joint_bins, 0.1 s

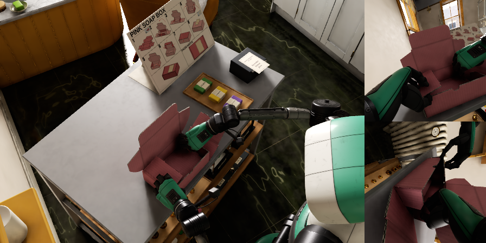R joints 54 44 -52 101 60 -45 -61, 602 -106 785, 65 -6 -76, 2 100 -6, 0, tips 15 39 123, 22 53 126, 3 49 124, -11 46 121, -28 49 109. L joints 9 18 -16 126 15 -51 29, 526 76 826, 37 -44 -81, -91 1 -42, 27, tips 16 -27 123, 21 -65 124, 5 -74 125, -12 -72 122, -28 -69 109. Torso joints 179. Base. Camera 172 475 1904, 36 -47 -81, -80 -60 -1

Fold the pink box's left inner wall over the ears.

128 128 128 128 128 128 128 0 128 128 128 128 128 128 128 128 128 128 128 128 128 128 128 128 128 128 128 128 128 128 96 128 131 128 128 123 128 128 126 128 128 123 128 128 123 128 128 128 128 128
